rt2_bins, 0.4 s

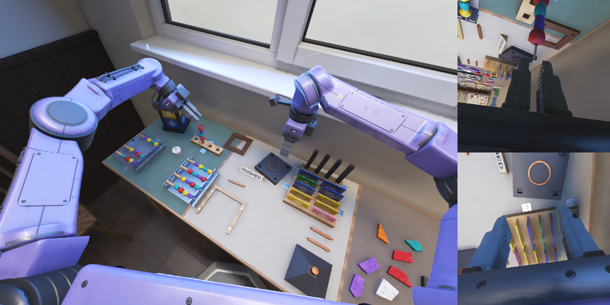R 521 -140 182, 0 0 -100, 91 -42 -1, 60. L 640 203 164, -11 -66 -74, 99 -17 0, 14. Base. Head 7 52. Camera 125 9 625, 61 8 -79, 12 -99 0

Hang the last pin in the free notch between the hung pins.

0 128 128 128 128 128 128 93 128 128 112 128 128 128 218 128 128 128 128 128
